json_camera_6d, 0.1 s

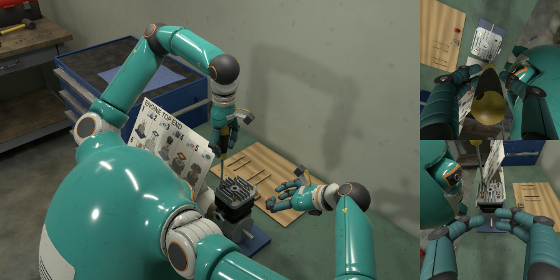R 170 149 1020, -59 10 80, 71 -41 57, 16, tips 0 -17 129, 12 16 130, -12 16 131. L 35 20 1051, 0 80 60, -52 52 -68, 32, tips 0 25 146, 12 -24 147, -12 -23 147. Base. Camera 1017, 0 -80 -60
{"right": {"position": [0.170, 0.149, 1.020], "rotation": [-0.382, -0.908, -0.173, 0.711, -0.409, 0.573], "gripper": 0.016, "thumb": [0.000, -0.017, 0.129], "index": [0.012, 0.016, 0.130], "middle": [-0.012, 0.016, 0.131]}, "left": {"position": [0.035, 0.020, 1.051], "rotation": [0.856, 0.309, -0.415, -0.518, 0.518, -0.681], "gripper": 0.032, "thumb": [0.000, 0.025, 0.146], "index": [0.012, -0.024, 0.147], "middle": [-0.012, -0.023, 0.147]}, "base": [0.000, 0.000, 0.000]}

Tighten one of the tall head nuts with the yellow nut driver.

{"right": {"position": [0.170, 0.149, 1.020], "rotation": [-0.382, -0.908, -0.173, 0.711, -0.408, 0.573], "gripper": 0.016, "thumb": [0.000, -0.018, 0.129], "index": [0.012, 0.016, 0.130], "middle": [-0.012, 0.016, 0.130]}, "left": {"position": [0.034, 0.019, 1.051], "rotation": [0.998, 0.023, -0.052, -0.055, 0.603, -0.796], "gripper": 0.032, "thumb": [0.000, 0.025, 0.146], "index": [0.012, -0.024, 0.147], "middle": [-0.012, -0.024, 0.146]}, "base": [0.000, 0.000, 0.000]}
